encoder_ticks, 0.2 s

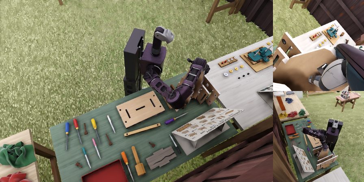R joints 129 46 -90 119 -66 66 -158, 381 -39 329, 0 0 -100, 57 82 0, 5, tips 14 27 104, 18 47 106, 1 43 104, -11 40 102, -23 41 92. Torso joints 605. Base. Camera 170 -852 1300, -14 48 -87, 95 31 1
3514,2573,1020,3402,1294,2799,255,5,14,27,104,18,47,106,1,43,104,-11,40,102,-23,41,92,605,0,0,2048

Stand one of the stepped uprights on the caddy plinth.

3516,2572,1021,3399,1296,2801,254,0,15,63,85,16,23,94,4,35,100,-10,35,100,-23,42,92,605,0,0,2048
